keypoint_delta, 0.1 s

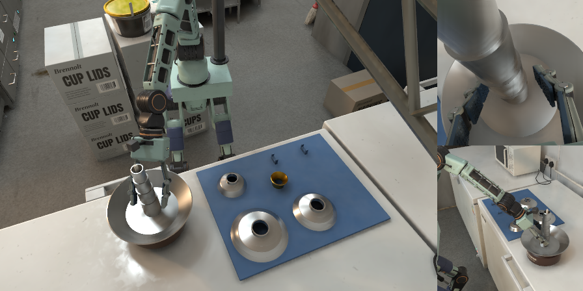R -217 739 441, -8 74 -67, -99 0 12, 78. Base. Camera 870, -2 75 66, 100 2 0

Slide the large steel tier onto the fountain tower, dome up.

R503492525 B500500500
